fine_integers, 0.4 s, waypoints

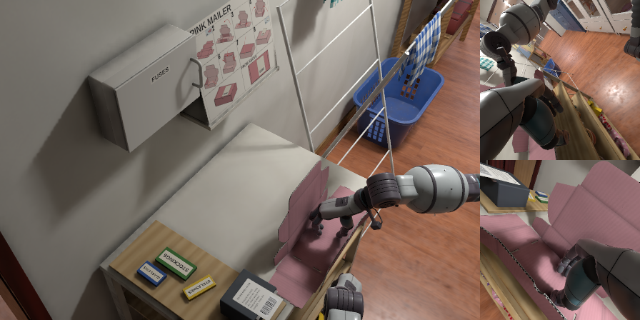R 565 -81 803, 2 0 -100, 94 34 2, 41, tips 21 27 153, 30 89 154, 6 89 154. L 440 128 808, 35 1 -94, -3 100 0, 43, tips 22 -26 153, 30 -89 155, 5 -90 155. Base. Camera 249 826 2094, 41 -55 -73, -80 -60 0
56473,-8142,80336,17972,25559,109,4144,2066,2711,15280,2975,8911,15449,614,8877,15447,43964,12766,80774,-413,27883,82,4264,2160,-2644,15341,2962,-8943,15472,549,-8952,15478,0,0,0

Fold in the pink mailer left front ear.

56455,-8197,78781,17879,25433,370,4234,2350,2609,15477,2961,8934,15422,613,8891,15453,45708,13060,80678,-222,28062,93,4302,2171,-2717,15347,2960,-8943,15474,546,-8931,15472,-1,-1,0
